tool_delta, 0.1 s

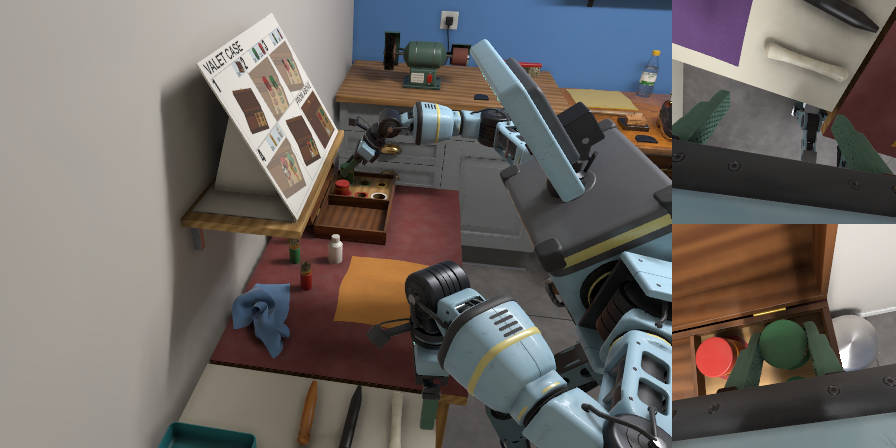R 43 746 1558, -60 79 10, 16 -1 99, 43. L 153 688 610, 1 100 -1, 6 1 100, 110. Base. Camera 818, 1 52 85, 100 -2 0

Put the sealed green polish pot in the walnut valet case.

R496500506500500500490 L500500500 B500500500
